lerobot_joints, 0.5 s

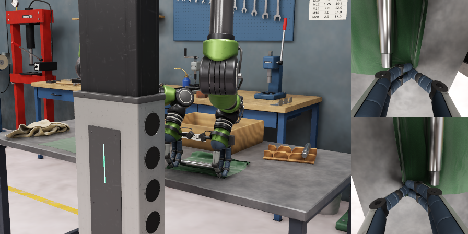R joints -24 -19 95 12 -112 20, 232 -132 18, 3 0 -100, 100 8 3, 0, tips 0 -8 145, 12 0 147, -12 3 147. L joints -37 -16 93 25 -105 41, 220 64 17, 3 0 -100, -100 -8 -3, 0, tips 0 5 145, 12 -3 147, -12 -2 146. Torso joints 839. Base. Camera -1011 -862 458, 79 59 -17, 60 -80 0
{"right_j1.pos": -23.8, "right_j2.pos": -19.0, "right_j3.pos": 94.6, "right_j4.pos": 12.5, "right_j5.pos": -111.8, "right_j6.pos": 20.0, "right_grip.pos": 0, "right_thumb_x.pos": 0.0, "right_thumb_y.pos": -8.3, "right_thumb_z.pos": 145.5, "right_index_x.pos": 11.5, "right_index_y.pos": 0.5, "right_index_z.pos": 146.6, "right_middle_x.pos": -11.5, "right_middle_y.pos": 2.9, "right_middle_z.pos": 147.1, "left_j1.pos": -36.8, "left_j2.pos": -16.5, "left_j3.pos": 92.7, "left_j4.pos": 24.9, "left_j5.pos": -105.2, "left_j6.pos": 41.5, "left_grip.pos": 0, "left_thumb_x.pos": 0.0, "left_thumb_y.pos": 5.0, "left_thumb_z.pos": 144.7, "left_index_x.pos": 11.5, "left_index_y.pos": -3.0, "left_index_z.pos": 146.8, "left_middle_x.pos": -11.5, "left_middle_y.pos": -2.3, "left_middle_z.pos": 146.4, "t1.pos": 839.4, "forward.pos": 0.0, "left.pos": 0.0, "turn_left.pos": 0.0}

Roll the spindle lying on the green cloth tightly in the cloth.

{"right_j1.pos": -24.1, "right_j2.pos": -20.2, "right_j3.pos": 98.2, "right_j4.pos": 11.9, "right_j5.pos": -111.4, "right_j6.pos": 20.5, "right_grip.pos": 0, "right_thumb_x.pos": 0.0, "right_thumb_y.pos": 12.7, "right_thumb_z.pos": 134.1, "right_index_x.pos": 11.5, "right_index_y.pos": -14.5, "right_index_z.pos": 138.4, "right_middle_x.pos": -11.5, "right_middle_y.pos": -14.1, "right_middle_z.pos": 138.7, "left_j1.pos": -37.6, "left_j2.pos": -17.9, "left_j3.pos": 96.4, "left_j4.pos": 24.0, "left_j5.pos": -105.1, "left_j6.pos": 42.8, "left_grip.pos": 0, "left_thumb_x.pos": 0.0, "left_thumb_y.pos": -14.0, "left_thumb_z.pos": 134.3, "left_index_x.pos": 11.5, "left_index_y.pos": 12.4, "left_index_z.pos": 139.0, "left_middle_x.pos": -11.5, "left_middle_y.pos": 12.4, "left_middle_z.pos": 139.1, "t1.pos": 839.4, "forward.pos": 0.1, "left.pos": 0.0, "turn_left.pos": 0.0}
